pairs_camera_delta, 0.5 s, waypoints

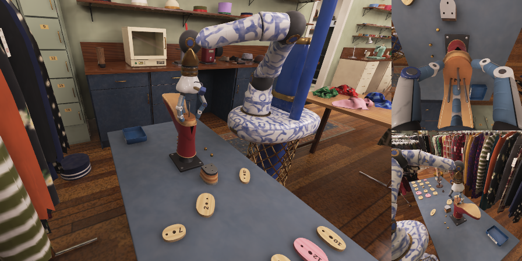R -30 -60 722, -5 89 45, -100 -5 -2, 61, tips 0 -36 147, 35 19 146, -34 19 147. Base. Camera 1257, 4 -89 -46

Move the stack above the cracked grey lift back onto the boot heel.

position x=+0 y=+0 z=+0 grip=+12 thumb thumb_x=+0 thumb_y=-8 thumb_z=+0 index index_x=+4 index_y=+3 index_z=+0 middle middle_x=-5 middle_y=+3 middle_z=+0 | base forward=+0 left=+0 turn_left=+0.0
